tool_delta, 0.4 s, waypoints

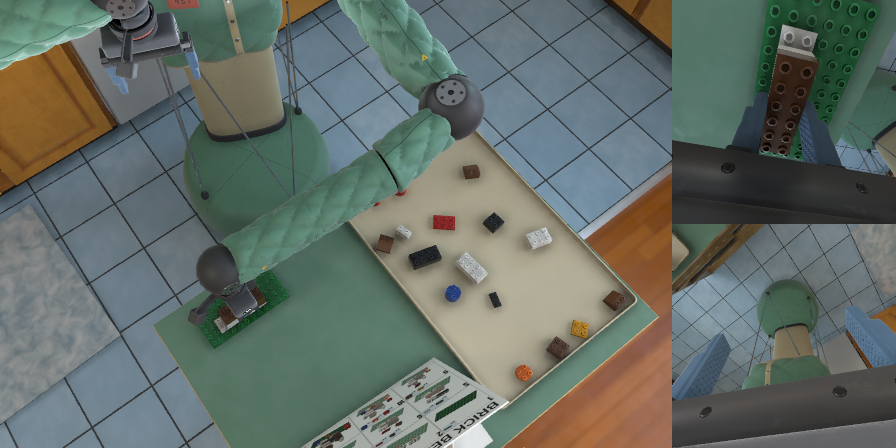R -318 886 659, 0 100 0, -97 0 -22, 110. L -231 1284 389, 0 100 0, -59 0 81, 31. Camera 1335, -3 91 40, 100 3 0

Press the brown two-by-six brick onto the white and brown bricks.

R499499500500499500500 L500500500500500500510
